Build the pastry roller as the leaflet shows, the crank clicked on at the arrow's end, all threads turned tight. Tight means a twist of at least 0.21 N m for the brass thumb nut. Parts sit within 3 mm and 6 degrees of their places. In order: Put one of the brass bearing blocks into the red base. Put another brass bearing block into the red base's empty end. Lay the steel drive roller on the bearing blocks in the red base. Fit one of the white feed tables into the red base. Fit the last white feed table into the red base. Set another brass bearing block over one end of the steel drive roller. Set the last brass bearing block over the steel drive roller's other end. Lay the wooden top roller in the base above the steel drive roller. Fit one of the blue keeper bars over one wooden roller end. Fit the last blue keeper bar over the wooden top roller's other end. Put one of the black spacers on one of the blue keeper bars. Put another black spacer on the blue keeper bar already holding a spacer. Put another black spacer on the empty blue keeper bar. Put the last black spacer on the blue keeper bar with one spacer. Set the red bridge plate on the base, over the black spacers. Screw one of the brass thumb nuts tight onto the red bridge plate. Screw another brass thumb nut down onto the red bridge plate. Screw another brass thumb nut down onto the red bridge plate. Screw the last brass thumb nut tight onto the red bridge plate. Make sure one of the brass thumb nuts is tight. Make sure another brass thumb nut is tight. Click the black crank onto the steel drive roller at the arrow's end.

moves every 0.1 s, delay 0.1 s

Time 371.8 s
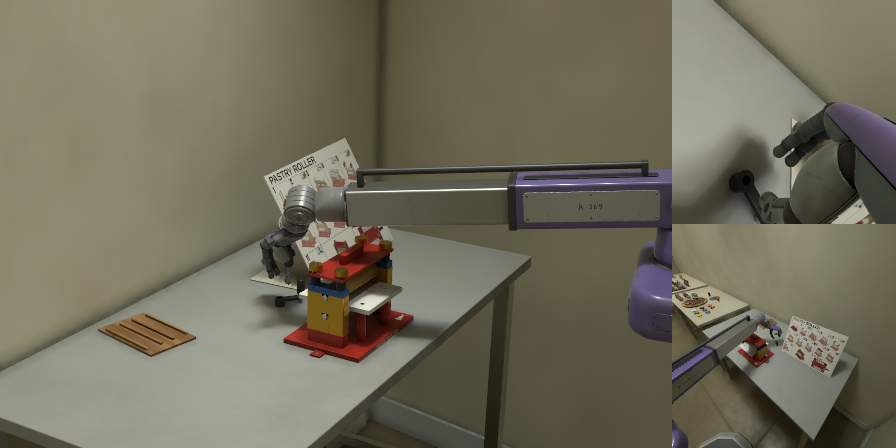C519 R474721794516598513437500577036t515522622i524574623m506573623r492531578l482532570e512668763

R498527497
R500523499
R502519500
R502514502
R502508501
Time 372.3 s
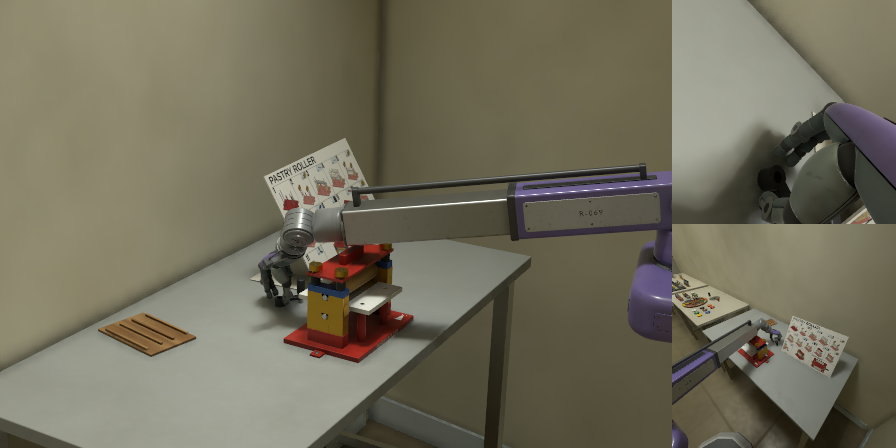C519 R474733793516598513437500577036t515522622i524574623m506573623r492531578l482532570e510678762

R502502501
hold
Rt500502500i500493499m500497500
Rt500504500i500492499m500495500
hold
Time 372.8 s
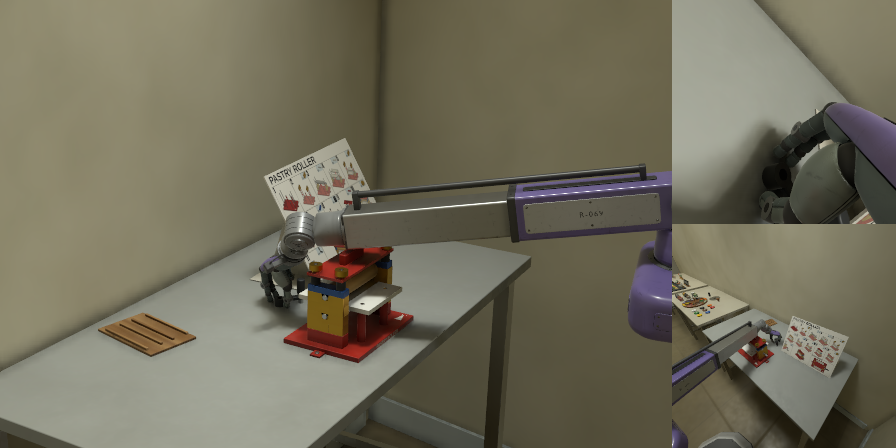C519 R474735793516598513437500577034t515523622i524571623m506572623r492531578l482532570e511680762

Rt500504500i500496500m500495500
Rt500503500m500495500
Rt500503500i500498500
Rt500503500i500496500m500495500
Rt500504500i500496500m500495500
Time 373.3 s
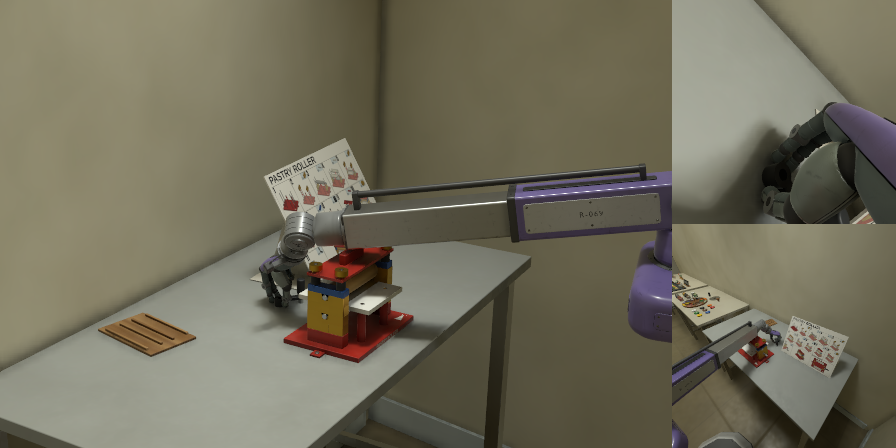C519 R474735793516598513437500577022t515528622i524566623m506564623r492531578l482532570e511680762

Ri500496500m500495500
Rt500499500i500495499m500499500
Ri500495499m500501500
Rt500505499i499498500m500497499
Rt501515496i499496499m500493497r500499497l501500498
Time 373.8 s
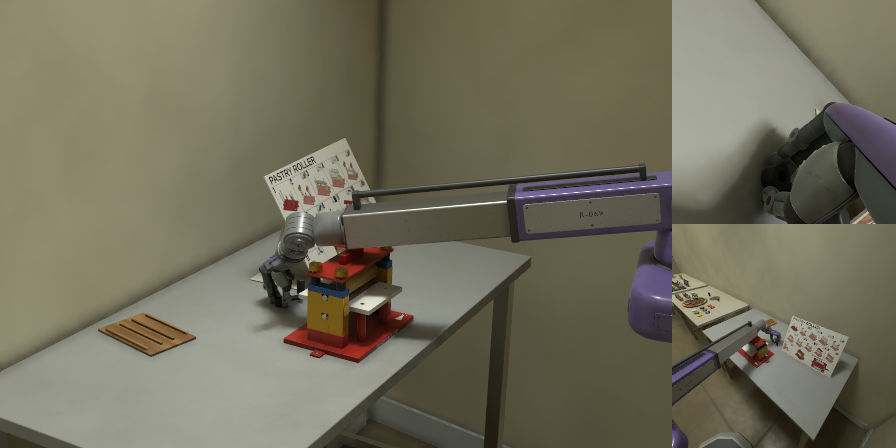C519 R474735793516598513437500577019t515527622i524561623m506562623r492531578l482532570e511680762

Rt502516495r500499496l501499496
R503491501500499501500t502516495i499494499m499493497l502499496
R505478501500498503500i499493499m499492497r500499496l502499496
R511467501500496506500i498492498r500499496l501499496
R518464501499494511500r500499496l501499496
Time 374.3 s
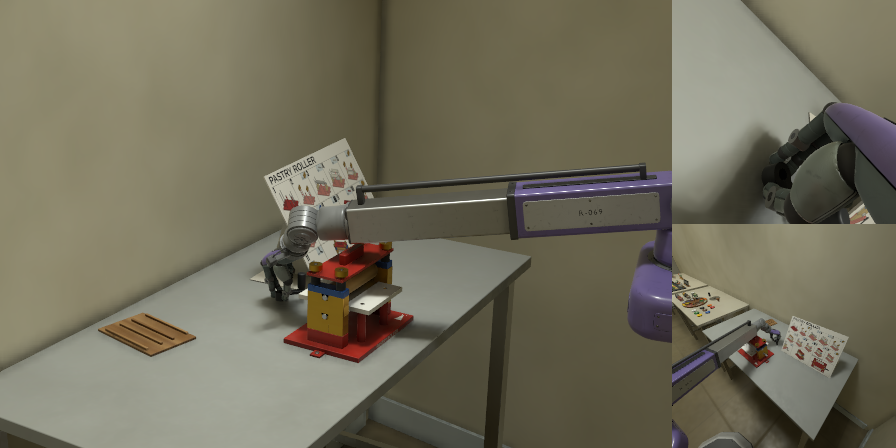C519 R475729793513598514435498576015t516531622i524562623m506560623r492530574l484531565e513677762

R523463502499492514500r500499496l501499496
R525461502498491516500t501516494i499491498m500491496r500499496l501500496
R526462502498491517500t501518494i499490498m500490496r500499496
R526462503497491517500t502520492i499489497m500489495r500499496
R527464503495491517500t502521492m499489495r500499496l500500498
